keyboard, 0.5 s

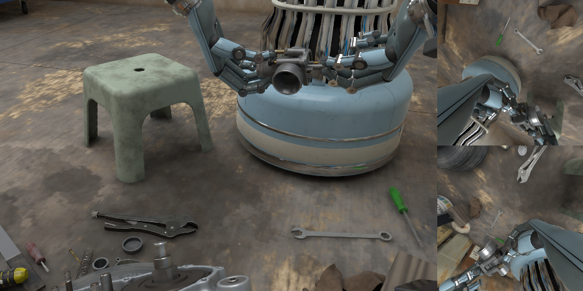R 85 221 648, 98 -1 -18, 4 98 17, 27, tips 17 71 126, 26 115 127, 7 114 127, -11 107 122, -28 110 106. L 185 208 601, -91 15 40, -36 -77 -53, 0, tips 16 -78 126, 25 -91 127, 6 -91 126, -9 -64 62, -21 -61 54. Camera 581, 0 52 86, 100 0 0

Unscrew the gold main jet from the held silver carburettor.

R> x15 L> d1 i23 q4 l10 z8 thumb 0 3 0 index 1 -10 1 middle 1 -10 1 ring 0 1 3 little -1 1 2
